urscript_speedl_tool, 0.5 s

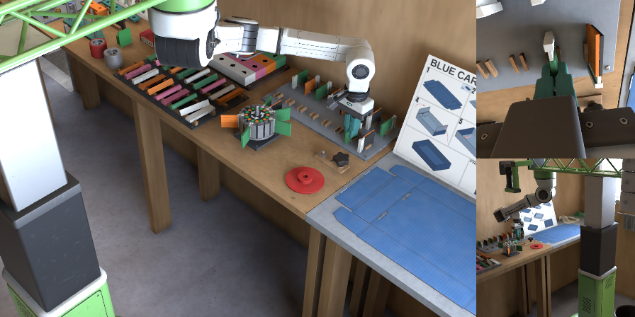R 313 1123 1414, 0 100 0, 68 0 -73, 7. Base. Camera 1161, -1 65 76, 100 1 0

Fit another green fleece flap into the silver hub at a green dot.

speedl(in_tool([-0.030, -0.020, -0.107, -0.02, -0.01, -0.18]), a=5)
rq_move(255)
set_base([0.000, 0.000, 0.000])
